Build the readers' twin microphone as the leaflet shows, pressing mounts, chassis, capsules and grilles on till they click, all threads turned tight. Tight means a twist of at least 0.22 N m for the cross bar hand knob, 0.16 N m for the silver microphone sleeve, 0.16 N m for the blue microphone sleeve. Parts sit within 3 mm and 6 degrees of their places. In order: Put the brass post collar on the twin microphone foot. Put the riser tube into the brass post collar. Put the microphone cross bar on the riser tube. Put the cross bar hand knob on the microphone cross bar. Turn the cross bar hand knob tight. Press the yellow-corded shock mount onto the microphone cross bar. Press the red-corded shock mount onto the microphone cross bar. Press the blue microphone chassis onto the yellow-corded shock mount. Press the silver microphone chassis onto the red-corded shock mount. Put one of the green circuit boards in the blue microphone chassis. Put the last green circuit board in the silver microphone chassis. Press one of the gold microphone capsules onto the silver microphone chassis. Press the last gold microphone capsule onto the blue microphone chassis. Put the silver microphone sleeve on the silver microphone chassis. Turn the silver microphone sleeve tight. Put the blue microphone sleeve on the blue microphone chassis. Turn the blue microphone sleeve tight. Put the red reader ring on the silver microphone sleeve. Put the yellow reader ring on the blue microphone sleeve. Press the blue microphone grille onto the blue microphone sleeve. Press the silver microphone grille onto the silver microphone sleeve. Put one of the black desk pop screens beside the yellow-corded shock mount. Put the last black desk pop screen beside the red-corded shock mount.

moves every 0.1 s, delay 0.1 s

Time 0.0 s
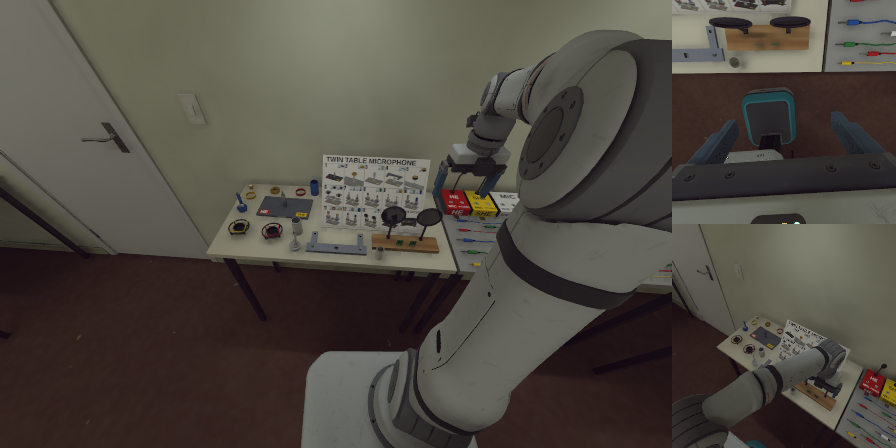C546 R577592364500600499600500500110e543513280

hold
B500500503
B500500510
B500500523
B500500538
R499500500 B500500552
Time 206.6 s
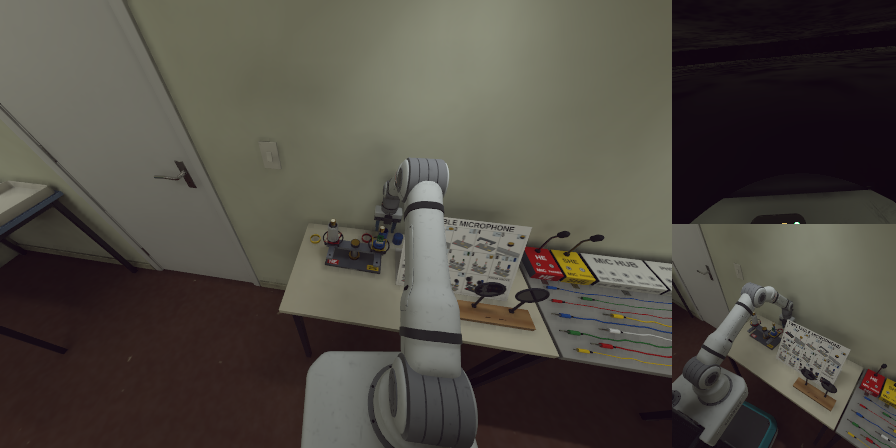C546 R552695424500600500599500485058e546575355

R500511500
hold
hold
R499499500500500500479
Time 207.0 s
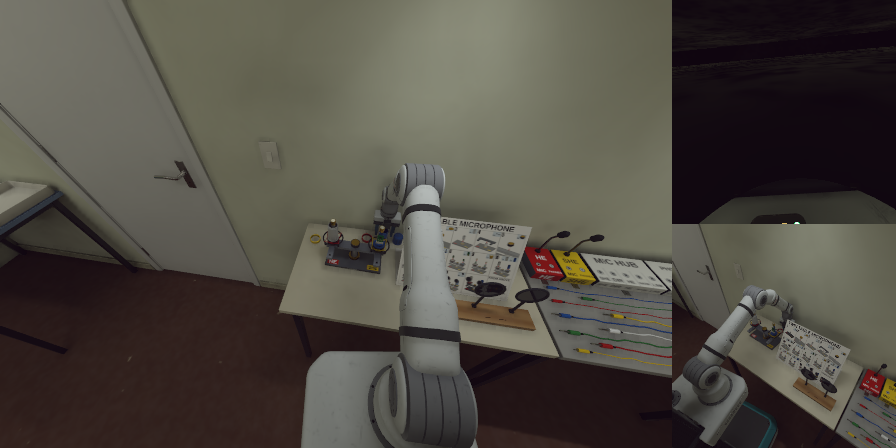C546 R552699424500600500599500485058e546577356

hold
R500500500
hold
hold
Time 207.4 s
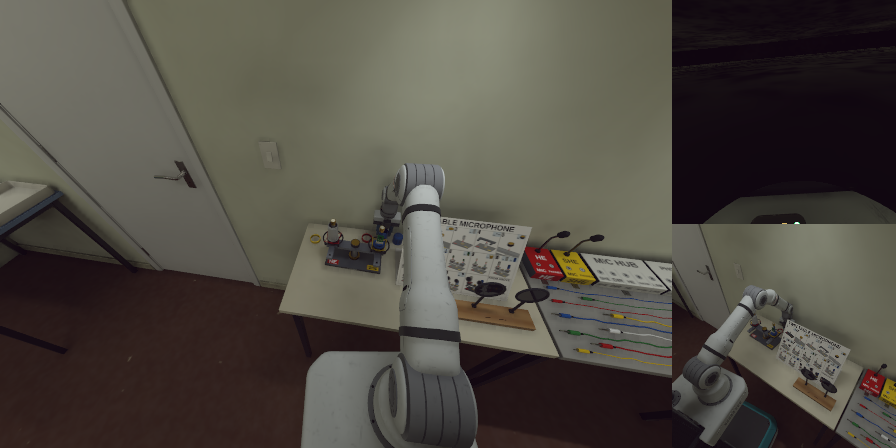C546 R552699424500600500599500485041e546577356

hold
R500500499500500500495
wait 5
R500489499500498500500
R501477497500494500500
R503461493500485500500
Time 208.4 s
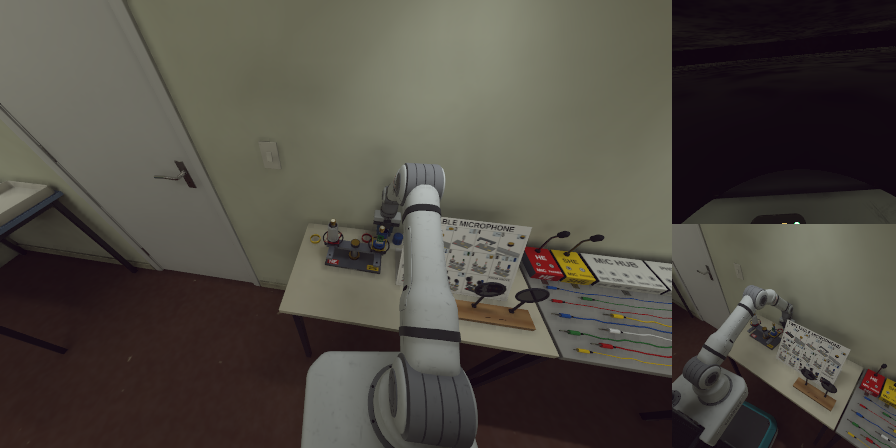C546 R552697424500600500599500486041e546573354

R505452487500475500500
R505450485500468500500
R505453483499466499500
R504457484499465499500
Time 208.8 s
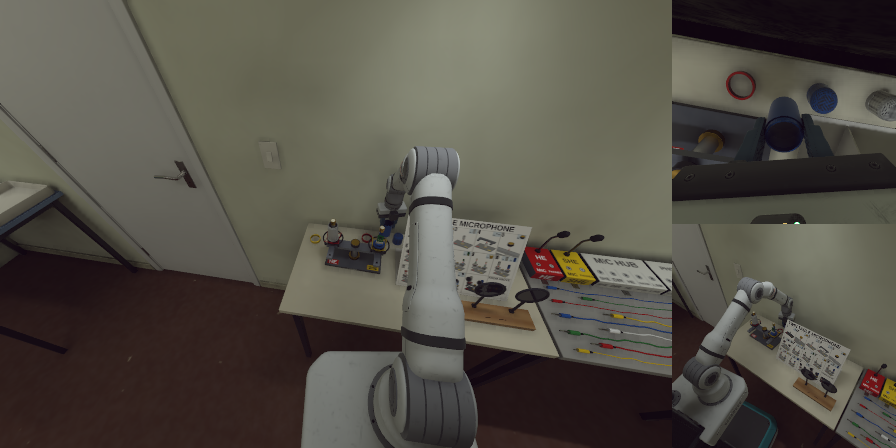C546 R554679419500600501597500523041e546558346

R503460485500465500500
R502463486500465500500
R501465487500465500500
R499468487499465499500
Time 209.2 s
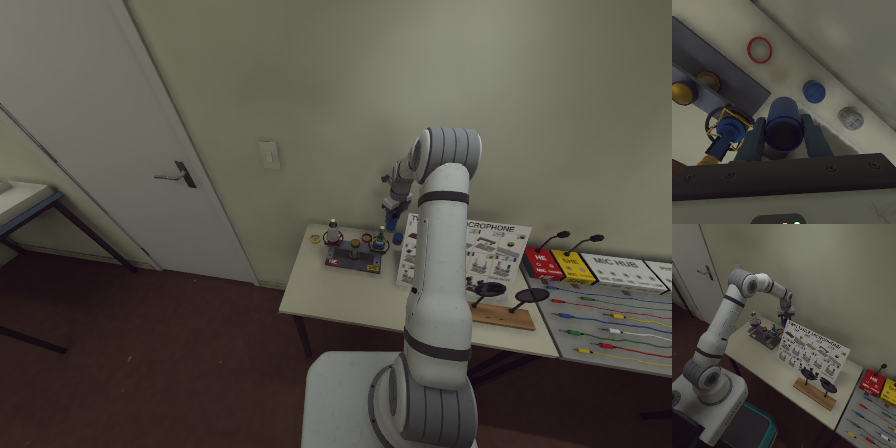C546 R555663413500600501575500566041e546546338

R498470488500465499500
R496473489500465500500
R495476490500465500500
R494479490499464500500
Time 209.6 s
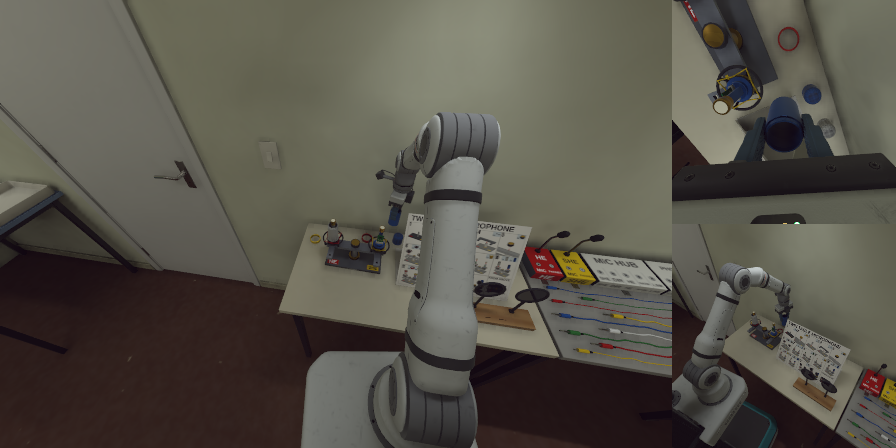C546 R554651408500600501534500594041e545539330

R493481490499464500500
R491484489500465500500
R490486489500465500500
R488489488500465500500
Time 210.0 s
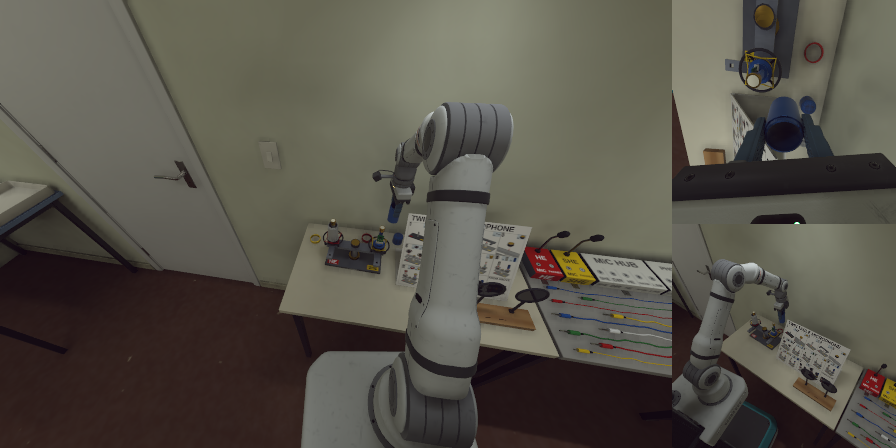C546 R551644404500600500485500599041e543534325

R486491487500465500500
R484494486500465500500
R484496484500466500500
R485498484500469500500
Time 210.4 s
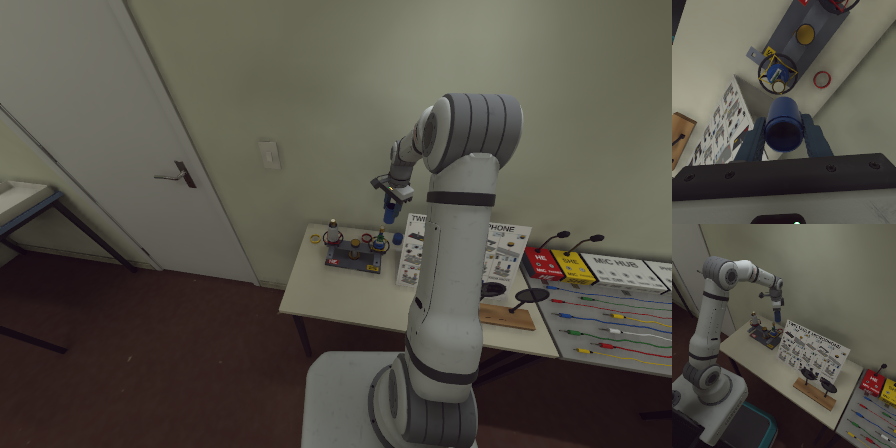C546 R545640399500600500439500579041e540530320

R487498486500474500500
R492499492500484500500
hold
R500500500
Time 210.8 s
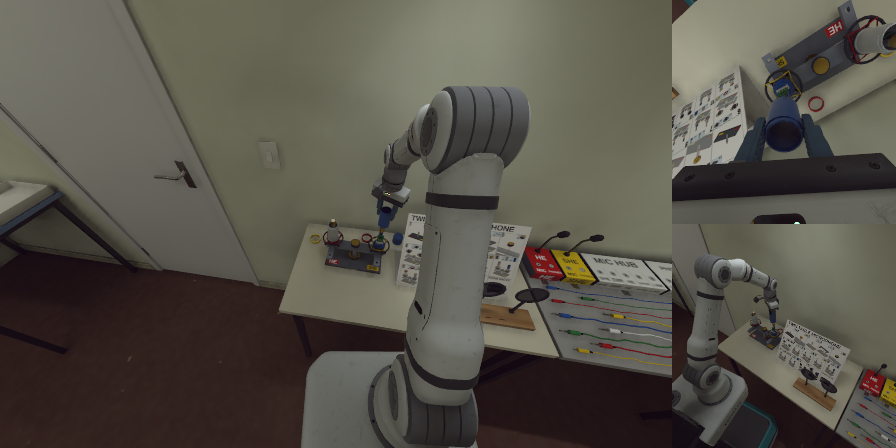C546 R541640394500600500418500557041e539528317

hold
R500500500500500500509
R500507501
R500515501499500500500
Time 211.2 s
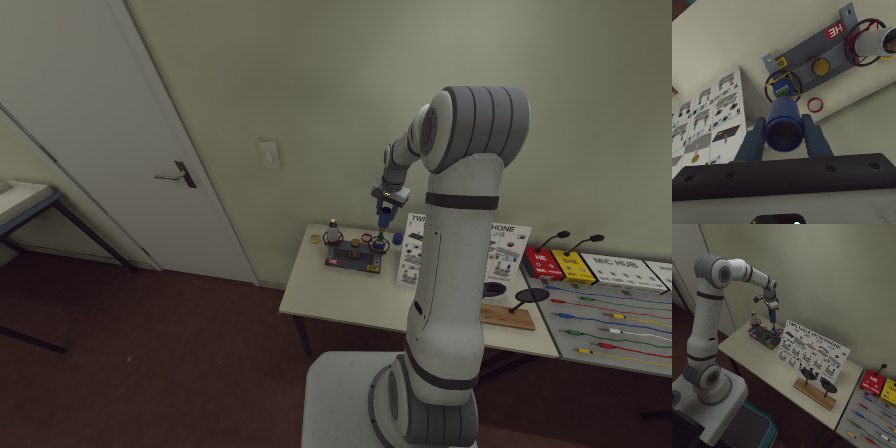C546 R541640394499600500418500557041e539528318

R500519501
R500519501
R500522499
R500527498
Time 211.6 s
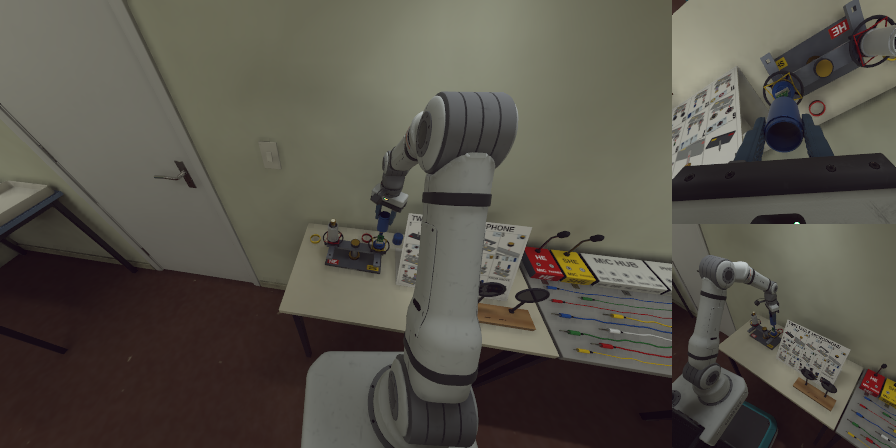C546 R541648395499600499418500557041e539532322

R500532498500500500509
R500532499
R500526500
R500518500
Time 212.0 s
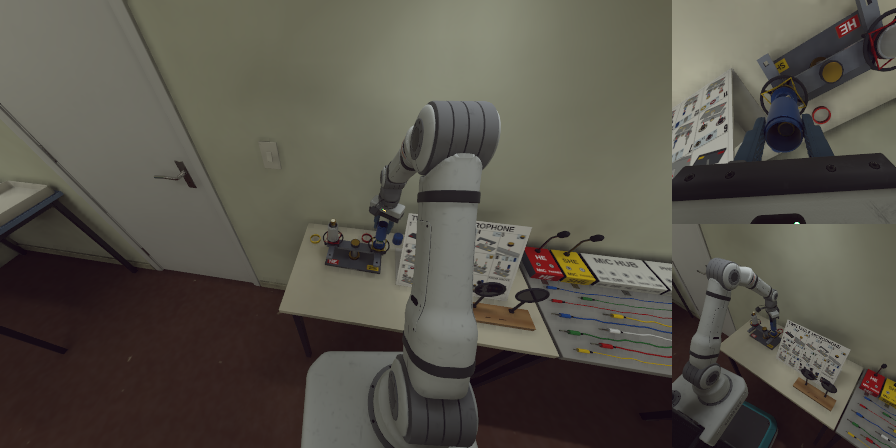C546 R541661394499600499418500557041e539537329

R500512500
R500510499
R500509500
R500508500
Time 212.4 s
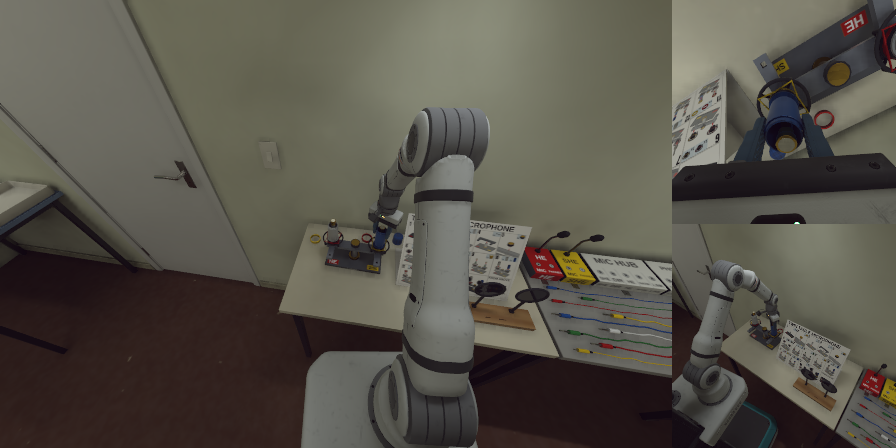C546 R541666394499600499418500557041e539539331

R500505500
hold
hold
R500501500500525501506
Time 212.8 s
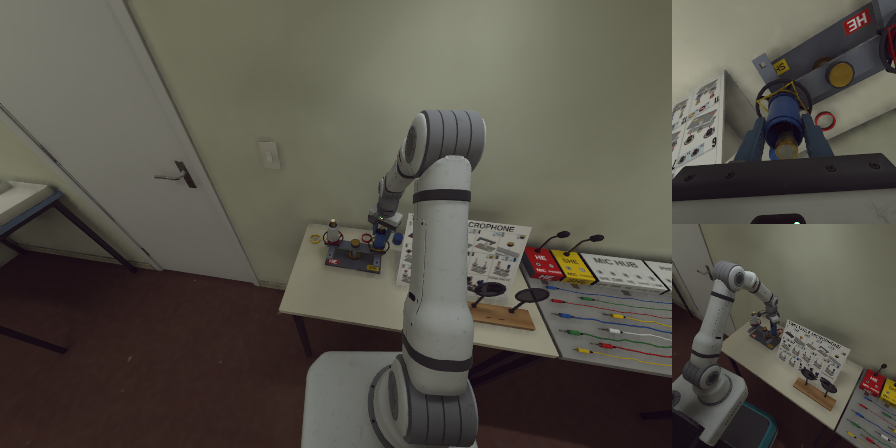C546 R541668394500600499418500557041e539540332

R500501500500550501500
R500501500500563501500
R500501500500564501500
R500501500500564501500
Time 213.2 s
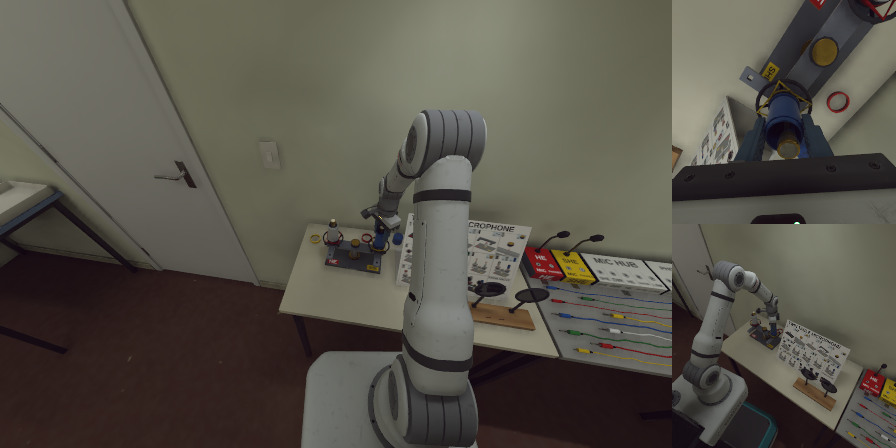C546 R541668394499600499470500595041e539540332

R500501500500564501500
R500501500501564501500
R500501500501565501500
R500501501501565501500
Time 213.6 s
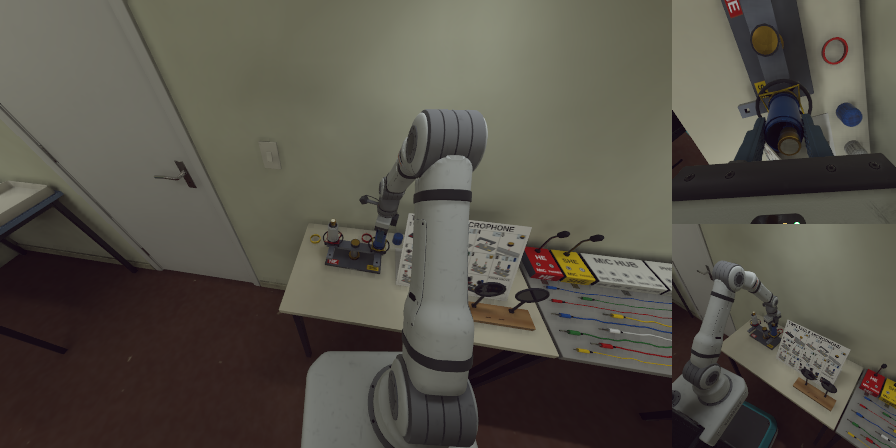C546 R541668394499600500555500583041e539539331

R500501500501564501500
R500501500501564501500
R500501500501564501500
R500501500500565501500
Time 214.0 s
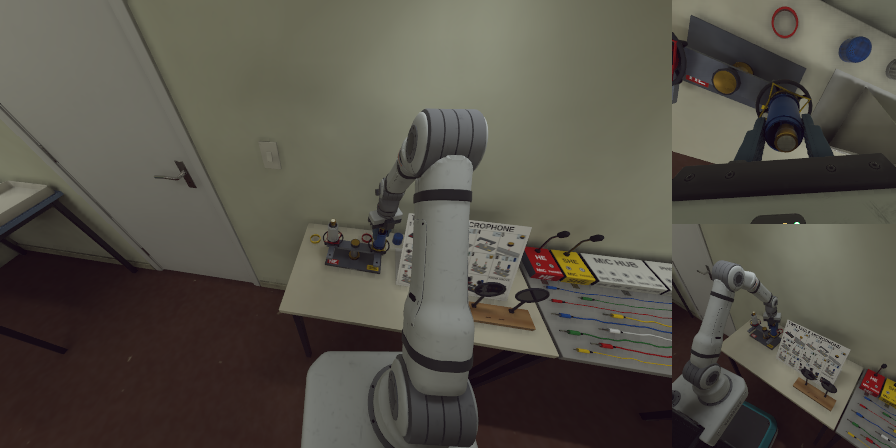C546 R541668394500600502600500508041e539539331

R500501500500565501500
R500502500501564501500
R500502500501564501500
R500502500501564501500
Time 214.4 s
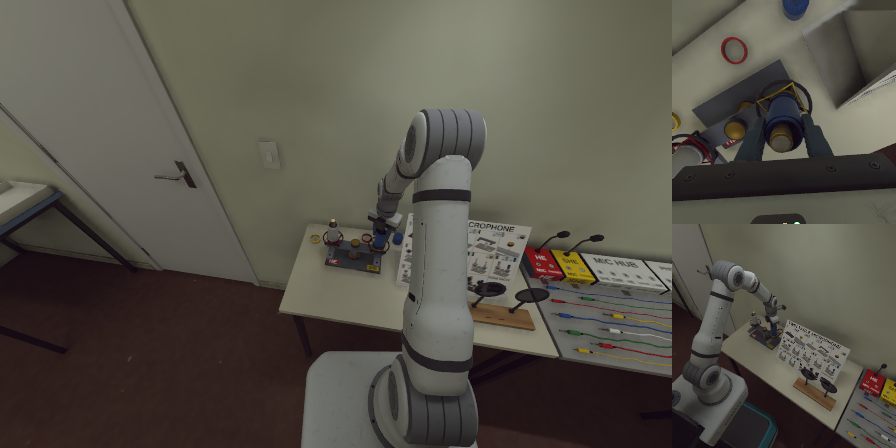C546 R541668394501600501569500428041e539539331

R500501500501564501500
R500501500501564501500
R500502500501565501500
R500502500501565501500
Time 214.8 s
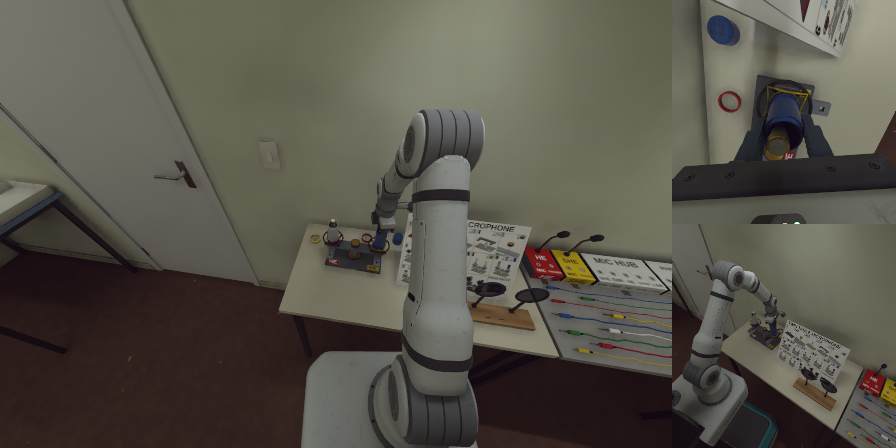C546 R541668394502600499487500401041e538540332

R500502500501565501500
R500502500501564500500
R500502500501560500510
R500502500501539500509
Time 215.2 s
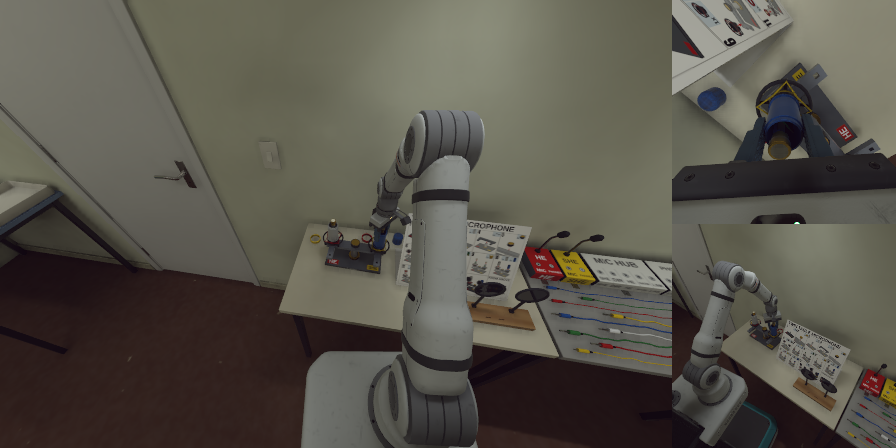C546 R541668394501600498414500448041e539540332

R500502500501517500500
hold
hold
R500499500500500500500
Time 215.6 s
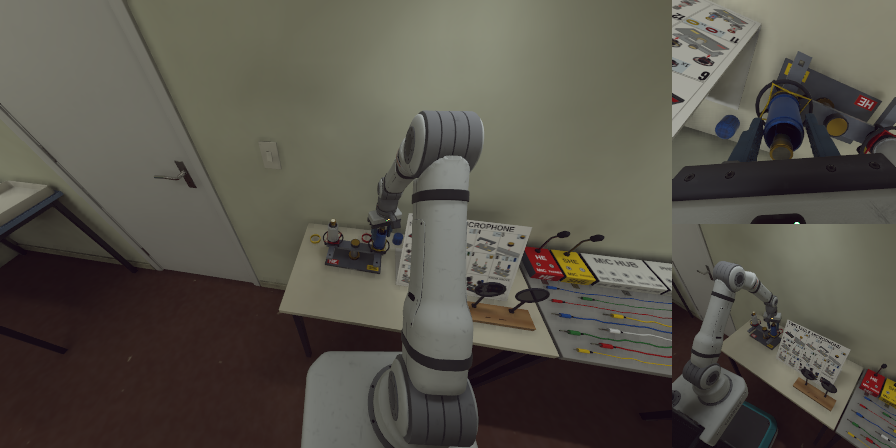C546 R541668394501600499404500471050e539540332

hold
hold
hold
R500500499500475500500
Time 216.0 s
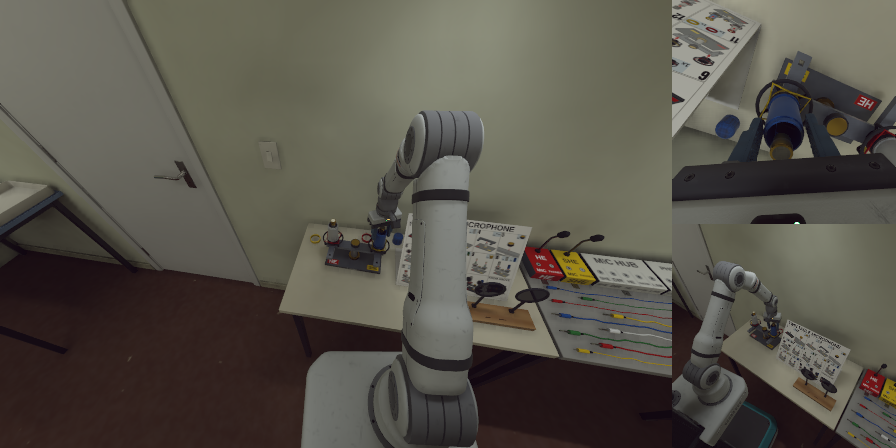C546 R541668394501600498404500471050e539540332

R500500500500450500500
R500500500500437500500
R500499500500437500500
R500499500500436500500
